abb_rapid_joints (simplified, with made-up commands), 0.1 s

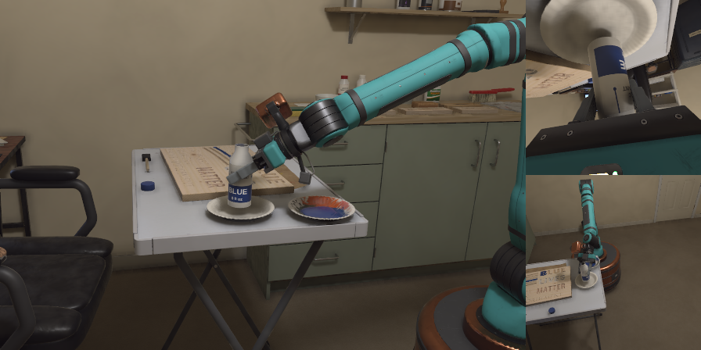R joints 3 2 113 -58 19 68, 813 -98 92, 77 -31 -56, 38 93 0, 52. Camera 1026 918 413, -25 -92 -30, -97 25 3
MoveAbsJ [2.8,1.7,113.5,-57.8,18.7,67.6], v10, fine, tool0;
g_MoveTo 51.6;

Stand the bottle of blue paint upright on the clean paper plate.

MoveAbsJ [3.0,2.2,114.3,-60.9,17.9,70.9], v150, fine, tool0;
g_MoveTo 45.6;
